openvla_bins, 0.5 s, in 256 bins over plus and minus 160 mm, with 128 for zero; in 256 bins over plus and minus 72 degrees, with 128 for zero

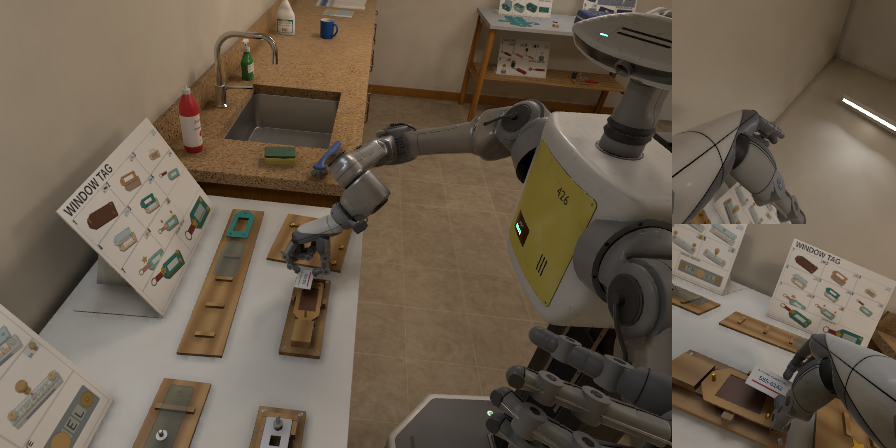R -68 111 1035, -14 92 37, -98 -17 5, 14, tips 16 29 122, 18 72 123, 7 48 72, -11 45 64. L 151 100 341, -79 -43 44, 53 -12 84, 104, tips 9 10 133, 25 -112 135, 7 -113 135, -11 -113 131. Base. Camera 765, 6 -80 -59

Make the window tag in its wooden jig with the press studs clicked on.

134 151 118 139 128 127 0 128 128 128 129 127 128 128 128 127 128 128 127 128 128 128 128 128 128 255 128 128 128 128 128 128 128 128 128 128 128 128 128 128 128
